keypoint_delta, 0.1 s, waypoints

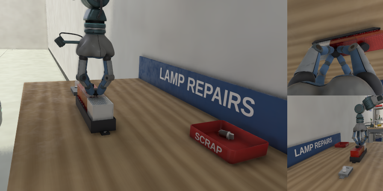R -136 178 700, 0 100 0, 56 0 83, 20, tips 0 -18 157, 21 0 157, 0 22 157, -19 0 156. Base. Camera 1130, 1 27 96, 100 -5 0

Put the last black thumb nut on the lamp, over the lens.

R501502499502500518497500483t500518490i471500483m499470482r526501485 B500500500
